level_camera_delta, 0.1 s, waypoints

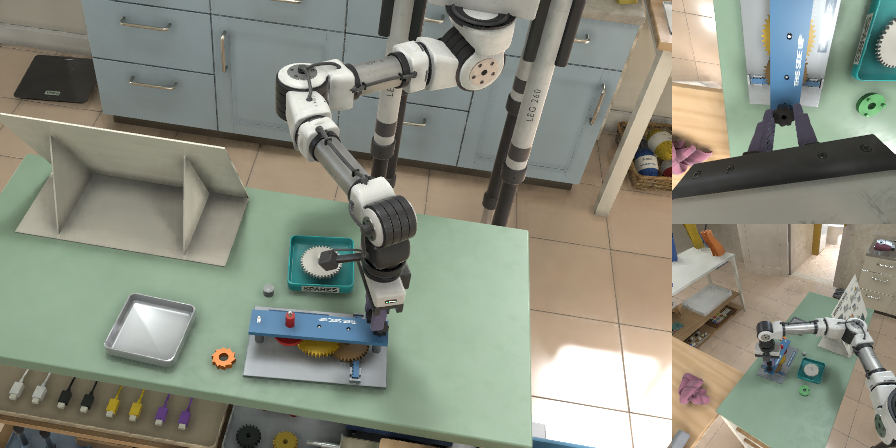R 125 1038 796, -1 100 0, -22 0 98, 26. Base. Camera 2008, 4 72 69, 100 -6 0

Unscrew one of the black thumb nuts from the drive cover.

R545520496500525500474 B500500500
